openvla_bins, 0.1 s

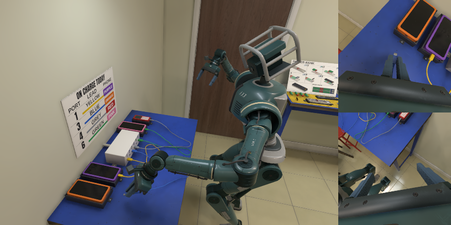R 242 -215 1370, -49 86 13, -60 -44 67, 110. L -165 329 822, -62 71 33, -18 -53 83, 11. Base. Camera 782, 4 -85 -52

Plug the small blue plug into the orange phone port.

128 128 128 128 128 128 255 122 129 127 128 140 136 0 128 128 128
